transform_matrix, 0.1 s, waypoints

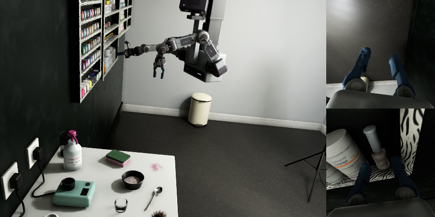R 472 -593 196, 84 -47 -27, -49 -87 0, 37. L 443 106 213, 0 0 -100, 65 -76 0, 36. Base. Camera 1312 1637 718, -48 -79 -39, -87 48 11
right matrix: 0.235 -0.487 0.841 0.472 -0.134 -0.873 -0.468 -0.593 0.963 -0.003 -0.271 0.196; gripper: 0.037
left matrix: 0.764 0.646 0.000 0.443 0.646 -0.764 0.001 0.106 0.001 -0.001 -1.000 0.213; gripper: 0.036
base: 0.000 0.000 0.000

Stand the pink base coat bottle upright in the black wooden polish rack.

right matrix: 0.229 -0.485 0.844 0.435 -0.129 -0.874 -0.468 -0.572 0.965 -0.001 -0.263 0.214
left matrix: 0.764 0.646 0.001 0.444 0.646 -0.764 0.002 0.106 0.002 -0.001 -1.000 0.213
